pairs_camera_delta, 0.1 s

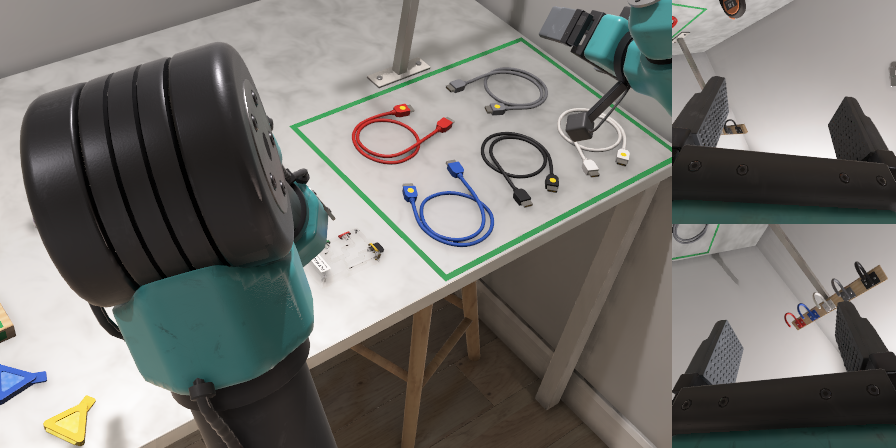R 296 -219 1124, -38 -33 86, -81 -33 -48, 87. L -157 -13 996, -31 -33 89, -84 -35 -42, 94. Camera 990, 9 -70 -71

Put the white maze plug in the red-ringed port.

R: position x=-21 y=+13 z=+5 rotation rx=+2.9 ry=+0.8 rz=-13.2 grip=-4 | L: position x=-4 y=-2 z=+6 rotation rx=-3.1 ry=+1.8 rz=+0.6
